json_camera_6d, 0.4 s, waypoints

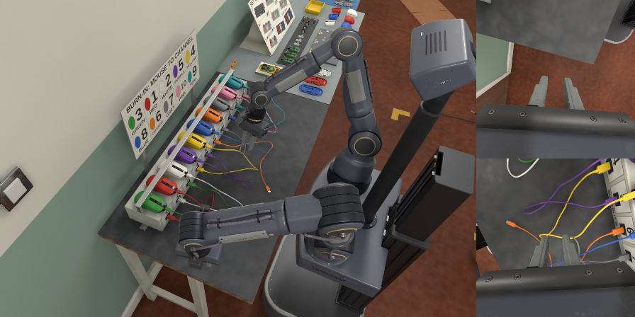R 36 -52 1356, -17 75 64, -79 -49 36, 22. L -96 281 981, 0 54 84, 97 19 -13, 26. Base. Camera 1187, 2 -61 -79
{"right": {"position": [0.036, -0.052, 1.356], "rotation": [-0.588, 0.448, -0.674, -0.791, -0.492, 0.363], "gripper": 0.022}, "left": {"position": [-0.096, 0.281, 0.981], "rotation": [0.229, -0.819, 0.526, 0.973, 0.190, -0.128], "gripper": 0.026}, "base": [0.000, 0.000, 0.000]}

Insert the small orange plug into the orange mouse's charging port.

{"right": {"position": [0.076, -0.016, 1.329], "rotation": [0.007, 0.625, -0.781, -1.000, -0.007, -0.014], "gripper": 0.022}, "left": {"position": [-0.096, 0.282, 0.981], "rotation": [0.221, -0.821, 0.526, 0.975, 0.184, -0.123], "gripper": 0.026}, "base": [0.000, 0.000, 0.000]}
